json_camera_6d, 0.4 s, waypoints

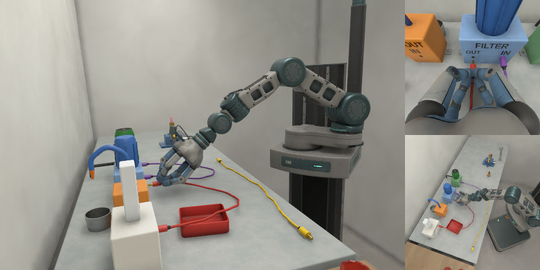R -128 143 964, -71 70 -8, 25 36 90, 6, tips 0 -9 158, 11 0 159, 0 16 157, -15 0 158. Base. Camera 391, -6 -98 -21
{"arm": {"position": [-0.128, 0.143, 0.964], "rotation": [-0.661, -0.617, 0.426, 0.249, 0.355, 0.901], "gripper": 0.006, "thumb": [0.000, -0.009, 0.158], "index": [0.011, 0.000, 0.159], "middle": [0.000, 0.016, 0.157], "ring": [-0.015, 0.000, 0.158]}, "base": [0.000, 0.000, 0.000]}

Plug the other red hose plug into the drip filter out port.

{"arm": {"position": [-0.143, 0.145, 0.961], "rotation": [-0.659, -0.619, 0.427, 0.247, 0.358, 0.900], "gripper": 0.000, "thumb": [0.000, -0.003, 0.155], "index": [0.000, 0.000, 0.153], "middle": [0.000, 0.010, 0.154], "ring": [-0.007, 0.000, 0.154]}, "base": [0.000, 0.000, 0.000]}
